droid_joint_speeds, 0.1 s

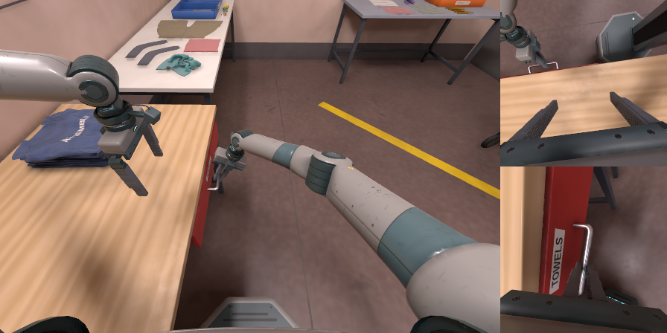R joints 61 -1 -83 47 85 -56 41, 681 145 693, 0 46 -89, 0 -89 -46, 14. L joints 117 53 -121 127 98 -74 -23, 484 278 991, 0 0 -100, -100 1 0, 128. Torso joints 712. Base. Head 0 50. Camera 133 2 1432, 64 0 -77, 0 -100 0

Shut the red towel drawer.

[0.00, -0.04, 0.01, -0.05, 0.00, 0.00, -0.01, 0.93, 0.00, 0.00, 0.00, 0.00, 0.00, 0.00, 0.00, 0.00, 0.000, 0.000, 0.000, 0.00, 0.00, 0.00]
